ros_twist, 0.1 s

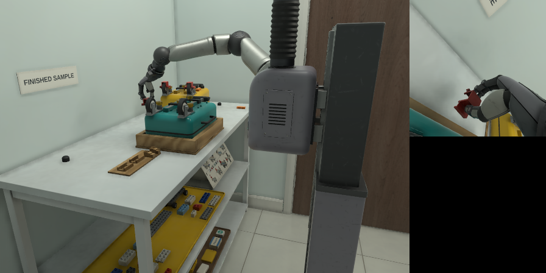R 613 -276 918, -2 -11 -99, 98 -22 0, 21, tips 13 22 104, 20 55 105, 5 55 105, -9 36 47. Base. Camera -31 799 1153, 33 -89 -31, -94 -34 -1

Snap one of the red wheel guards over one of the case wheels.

twist: {linear: {x: -0.090, y: 0.136, z: 0.154}, angular: {x: 0.00, y: -0.02, z: 0.25}}
gripper: {position: 0.006}
thumb: {thumb_x: 0.000, thumb_y: 0.000, thumb_z: 0.000}
index: {index_x: 0.000, index_y: 0.000, index_z: 0.000}
middle: {middle_x: 0.000, middle_y: 0.000, middle_z: 0.000}
ring: {ring_x: 0.000, ring_y: 0.000, ring_z: 0.000}
cmd_vel: {linear: {x: 0.000, y: 0.000}, angular: {z: 0.00}}
